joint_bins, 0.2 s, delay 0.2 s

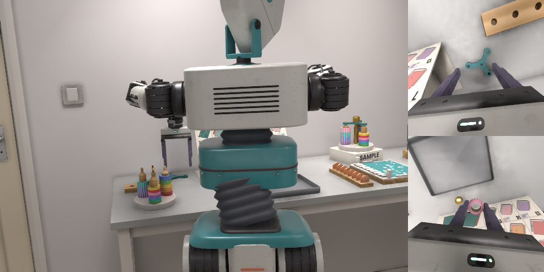R joints 95 11 -104 69 -81 79 64, 536 -44 113, 0 0 -100, 12 99 0, 45. L joints 90 29 -111 51 -76 75 26, 608 293 64, -1 0 -100, -12 99 0, 98. Torso joints 380. Base. Camera -1095 26 509, 98 8 -19, 7 -100 -5

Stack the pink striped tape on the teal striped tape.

128 128 128 128 128 128 128 60 128 128 128 128 128 128 128 195 128 128 128 128
